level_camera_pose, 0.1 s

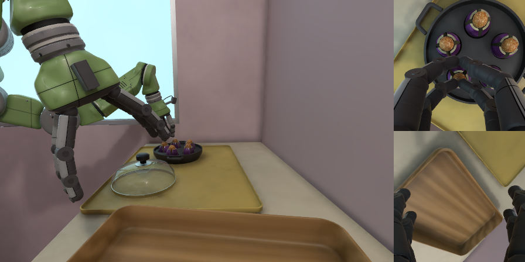R -117 95 297, 31 93 20, 68 -37 63, 126, tips 18 -74 147, 18 74 147, -18 74 147, -18 -74 147. L -123 180 819, 25 95 18, 57 0 -82, 0, tips 18 6 147, 18 -8 147, -18 -8 147, -18 6 147. Base. Camera 272, 0 20 98, 100 2 0
R471524324531593520568463563126t500500500i500500500m500500500r500500500 L469545455525595518557500418000t500500500i500500500m500500500r500500500 B500500500

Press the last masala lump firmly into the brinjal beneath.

L469546455t500492496i500513494m500512494r500487494
